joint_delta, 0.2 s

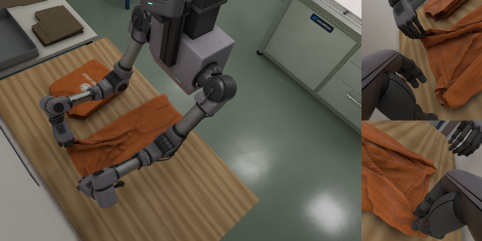R joints 21 0 81 37 -96 -78, 507 -169 74, 0 0 -100, 11 99 0, 0, tips 15 35 125, 21 50 125, 5 51 126, -11 47 122, -28 49 109. L joints 29 -5 77 35 -98 -75, 545 113 119, 1 -5 -100, -9 99 -5, 54, tips 15 -12 124, 24 -82 125, 5 -82 125, -14 -82 121, -36 -83 109. Torso joints 554. Base. Camera 678 537 1362, -45 -31 -84, -74 65 16

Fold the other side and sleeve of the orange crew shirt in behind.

R497523510523492502499t504533486i499484493m500490495r500500500l500500500 L500500500500500500501t500500500i500500500m500500500r500500500l500500500 B500500500
